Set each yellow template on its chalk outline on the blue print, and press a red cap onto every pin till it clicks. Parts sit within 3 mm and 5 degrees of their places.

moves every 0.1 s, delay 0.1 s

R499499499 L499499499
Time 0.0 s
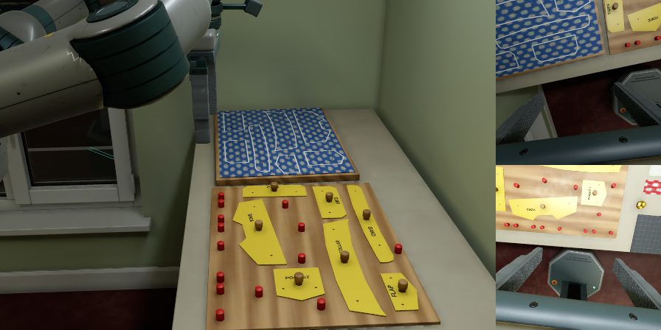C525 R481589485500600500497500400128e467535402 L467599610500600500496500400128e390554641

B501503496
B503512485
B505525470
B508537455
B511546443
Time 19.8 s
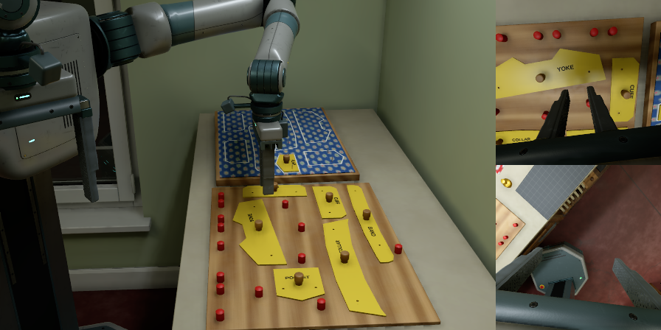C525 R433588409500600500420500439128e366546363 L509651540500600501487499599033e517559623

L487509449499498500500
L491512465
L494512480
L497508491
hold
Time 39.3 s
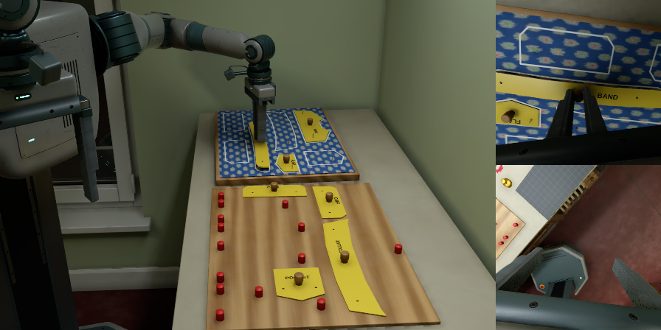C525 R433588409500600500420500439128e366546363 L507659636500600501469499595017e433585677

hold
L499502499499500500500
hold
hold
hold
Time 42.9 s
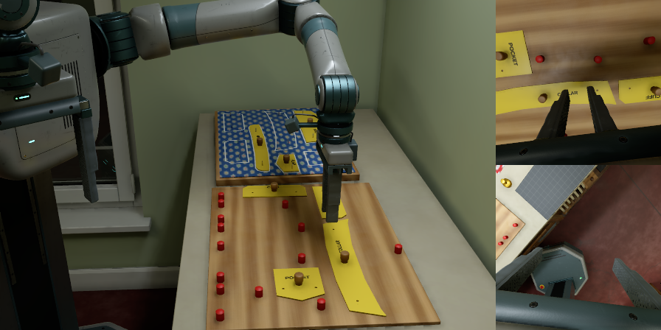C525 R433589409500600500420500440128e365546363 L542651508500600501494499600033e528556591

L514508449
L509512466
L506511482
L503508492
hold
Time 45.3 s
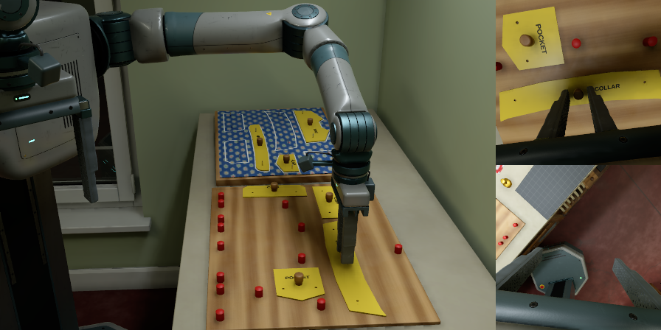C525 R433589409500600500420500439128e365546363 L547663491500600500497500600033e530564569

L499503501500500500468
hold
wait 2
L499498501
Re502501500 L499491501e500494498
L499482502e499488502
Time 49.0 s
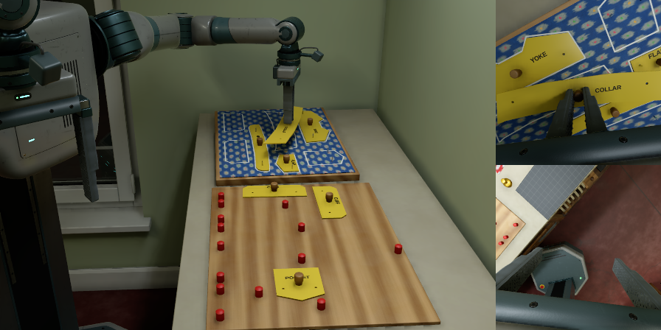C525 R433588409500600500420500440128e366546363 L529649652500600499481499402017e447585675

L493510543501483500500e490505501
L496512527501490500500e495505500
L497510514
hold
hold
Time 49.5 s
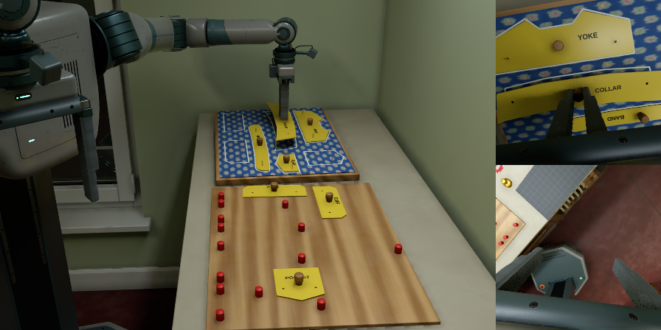C525 R433588409500600500420500440128e366546363 L527654670500600500506500400017e442587675

hold
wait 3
L499498498
hold
hold
hold
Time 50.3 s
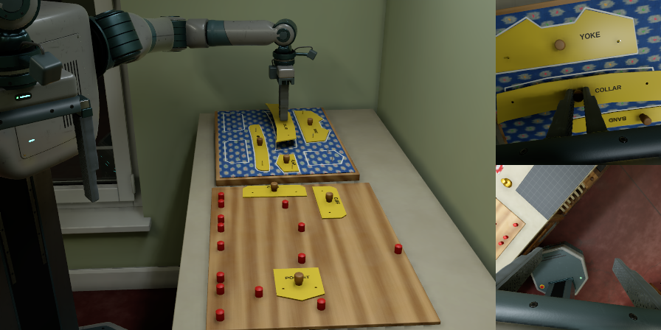C525 R433588409500600500420500439128e366546363 L527654670500600500506500400017e442587675

hold
L498501499
L498504499
L498507500
L499509500
L499511500
L499511500
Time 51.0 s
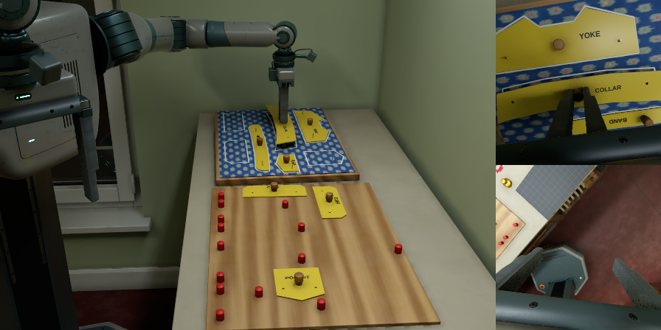C525 R433588409500600500420500439128e366546363 L527656670500600500506500400017e442587675

L499510500
L499508500
hold
L499502499
hold
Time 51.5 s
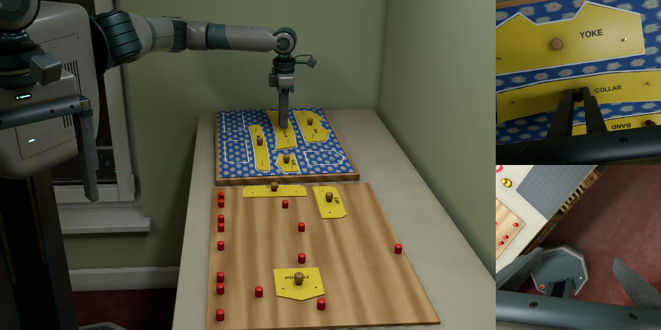C525 R433588409500600500420500439128e366546363 L527661670500600500506500400017e442588675

hold
hold
L499499500500501500510
L499499500500501500508
hold
hold
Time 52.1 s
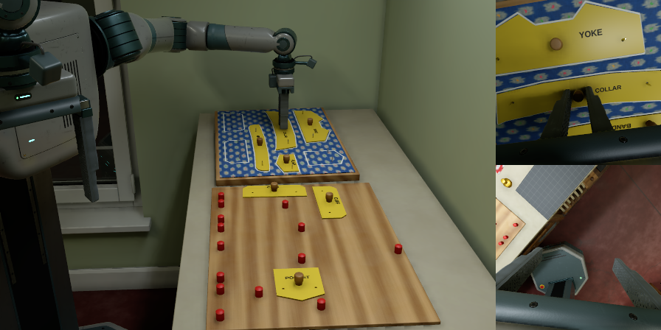C525 R433588409500600500420500440128e366546363 L527661670500600500505500400025e442588675

L498494500
L499485500e498500500
L498477495500502500507e499500500
L498473486500506500500
L496475470500515500500
L494480450500524500500e504496500
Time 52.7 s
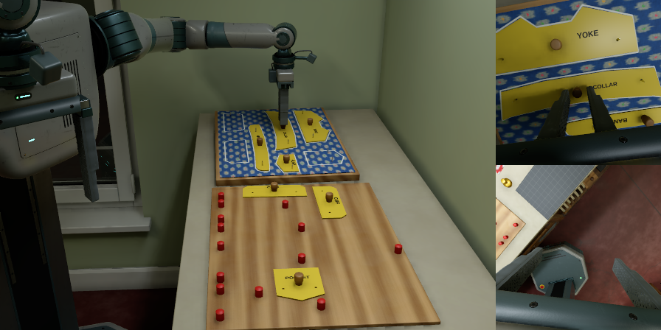C525 R433588409500600500420500439128e366546363 L526656669500600500503500400032e442588675

L493485433500532500500e506496500
L491491419500537500500e515495498
L490495412500540500500e522492497
L489497407499541500500e530490495
L489498406499541500500e538487493
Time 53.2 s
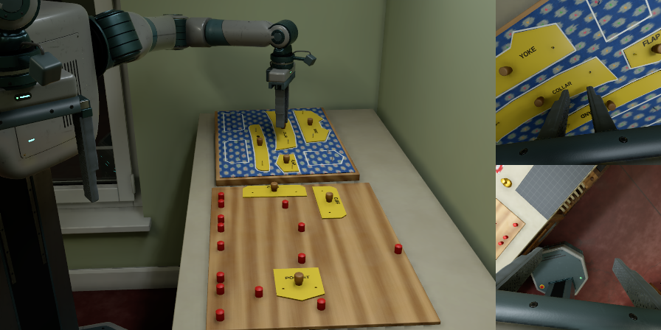C525 R433588409500600500420500440128e366546363 L524650644500600501464501407032e445586675

L488499405499540500500e548482489
L488499405499541501500e557478485
L488499405499541501500e566473479
L489500406499541501500
L489501408499541501500
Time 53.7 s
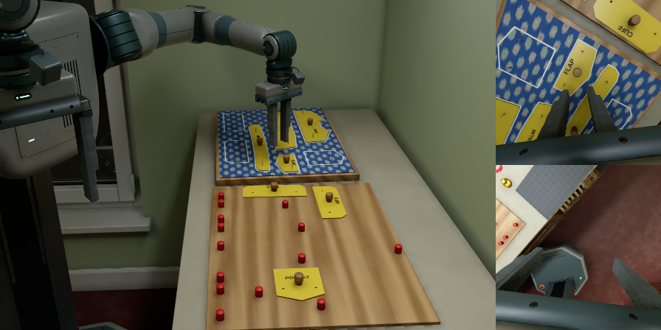C525 R433588409500600500420500440128e366546363 L519650608500600501420501440032e463578671

L489503414499540501500
L490506425499538500500e568473455
L492510441498532500500e554479459
L494513459498523500500e539488469
L496512476499514500500e525496479
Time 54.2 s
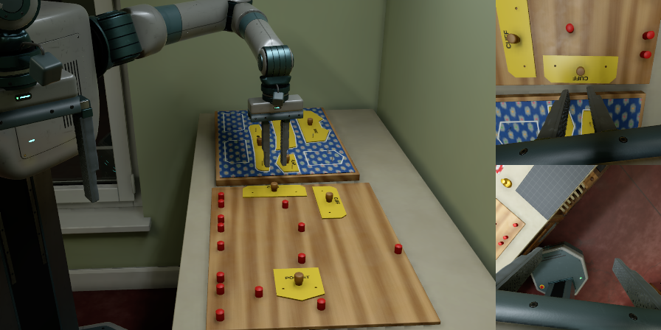C525 R433588409500600500420500439128e366546363 L516652576500600501401500487032e491567655

L498508488499507500500
hold
hold
hold
hold
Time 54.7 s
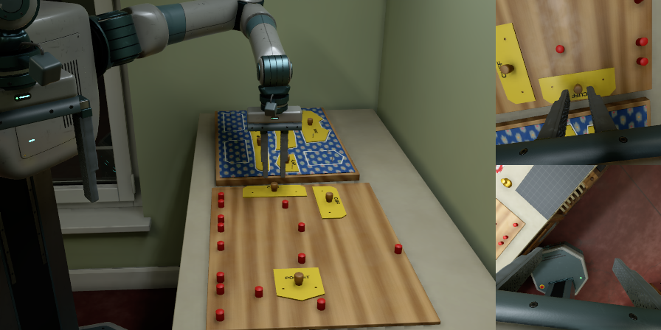C525 R433588409500600500420500439128e365546363 L515655570500600500400500500032e496566650

hold
hold
L499500501
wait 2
L499507501
L500515500
L500521500
L500522500
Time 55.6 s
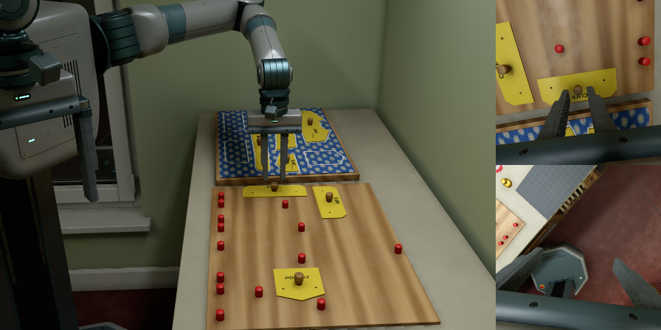C525 R433589409500600500420500440128e365546363 L515658570500600500400500500032e496567650

L499518500
L499512500
L499507500
L499503500500499500468
hold
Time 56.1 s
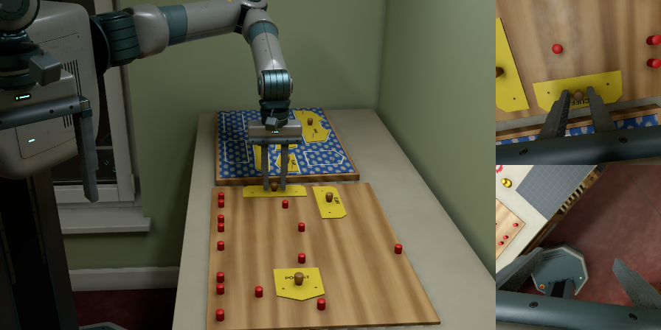C525 R433589409500600500420500439128e365546363 L515664570500600500400500500032e498568648

hold
hold
L499498500
L499491500
L499482501
L498472504500498500500
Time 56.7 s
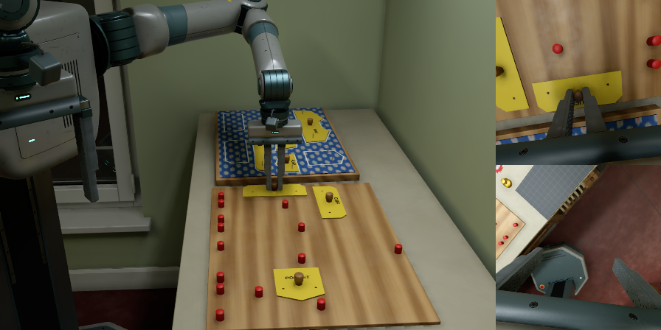C525 R433589409500600500420500440128e365546363 L515663570500600500400500499017e498568648

L496465509500493500500
L493466521500484500500
L488471534500474500500
L484479545500466500500
L482486550501461500500
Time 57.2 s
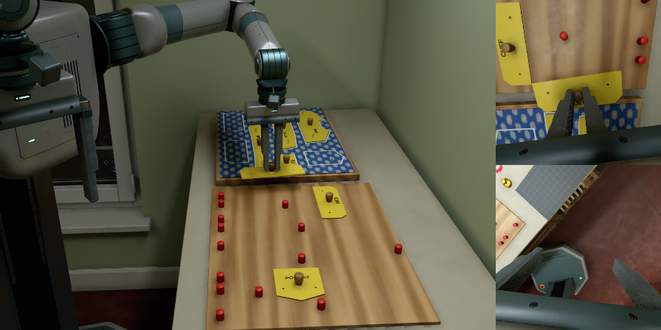C525 R433589409500600500420500439128e365546363 L513652577500600500402500481017e490568655

L479491552501458500500e439521534
L478495552501458501500
L477497552500457501500
L476499552500458500500
L475499552501458500500e431524520
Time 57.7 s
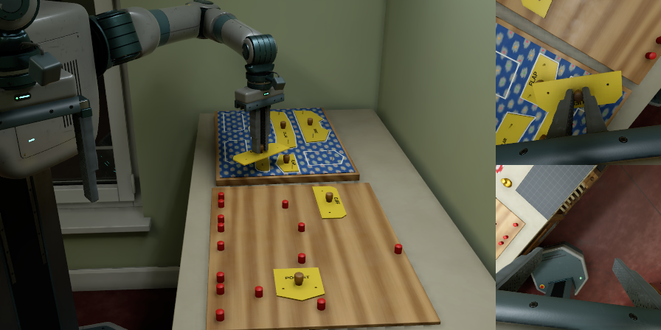C525 R433588409500600500420500440128e365546363 L506649597500600499427499431017e466576670

L473500552501458500500
L473501551501457500500
L472503549501458500500e434518507
L472505547501460500500e436516504
L474508542500465500500e442516500
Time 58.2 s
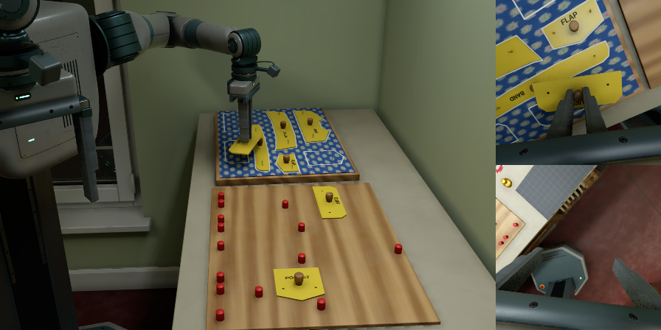C525 R433588409500600500420500440128e366546363 L496650617500600500476500403017e438584677

L479511532500474500500
L486513521500484500500
L492511511
hold
hold
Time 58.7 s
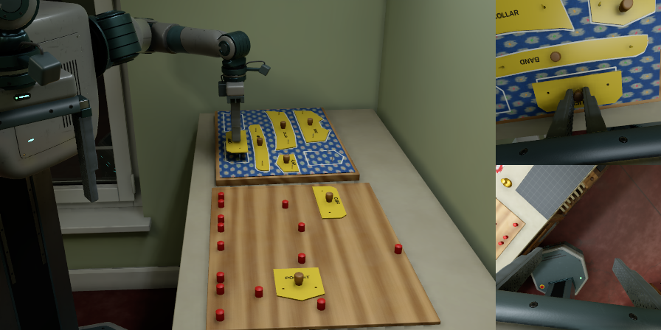C525 R433588409500600500420500440128e366546363 L490654628500600500505500400017e421589677

hold
hold
L499502499
L498505499
L498508499500499500500
L499509499
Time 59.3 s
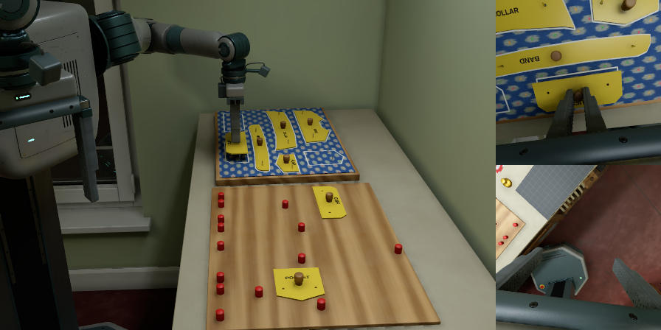C525 R433589409500600500420500439128e366546363 L490655628500600500505500400017e421589677

L499510500
L499511500500500500500e501504499
L499511500e501504499
L499509500e501504499
hold
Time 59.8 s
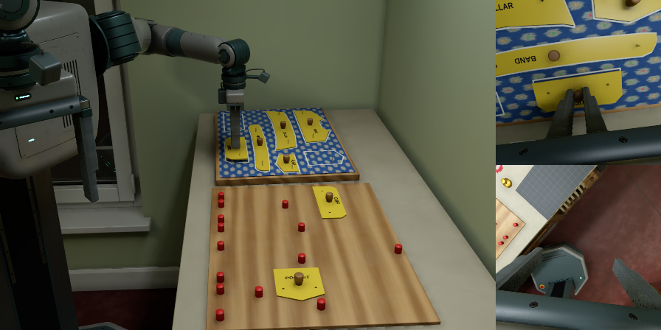C525 R433588409500600500420500439128e366546363 L490659628500600500506500400017e421589677

L499502500
hold
hold
L499500500500500500510
L499500500500500500509
hold
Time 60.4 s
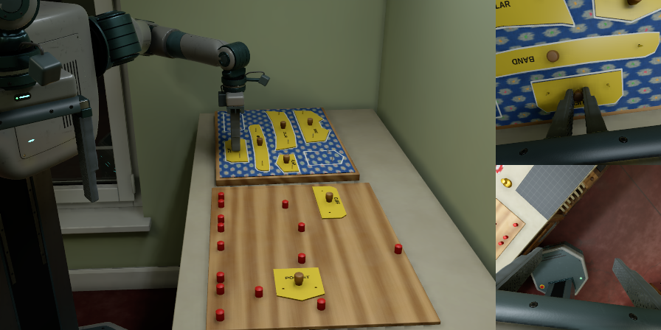C525 R433588409500600500420500440128e366546363 L490661628500600500506500400023e420590677

hold
L499497500
L499490500
L500482499500500500507
L504476494500502500500e510496501
L509475486500504500500e522495501
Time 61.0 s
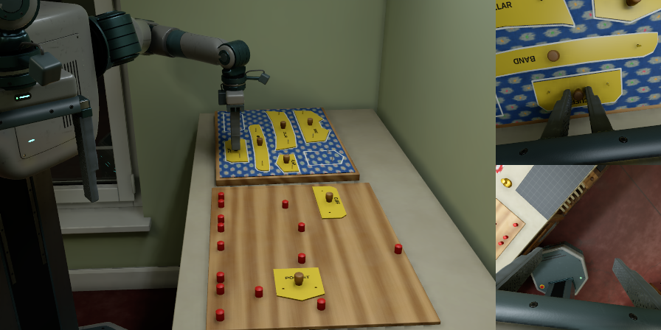C525 R433588409500600500420500440128e366546363 L490659628500600500506500400029e421589677

L518478472500507500500e542492501
L528483458500511500500e564488499
L536488443500515500500e585482494
L540492433500518500500e599476486
L541495426500520500500e607468477
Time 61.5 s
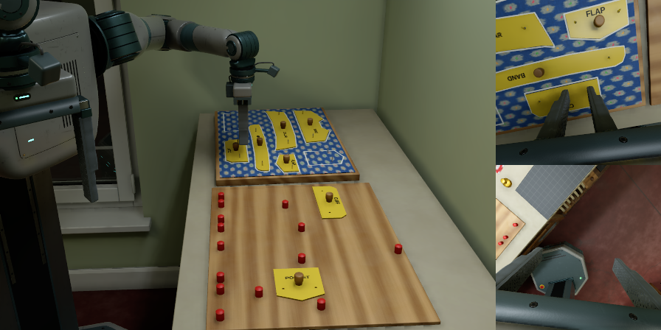C525 R432589409500600500420500440128e366546363 L497651616500600500495500400033e438586676

L539497422500521500500e608463468
L537498420500521500500
L534499418499521499500
L531499416499521499500
L528500415499521499500
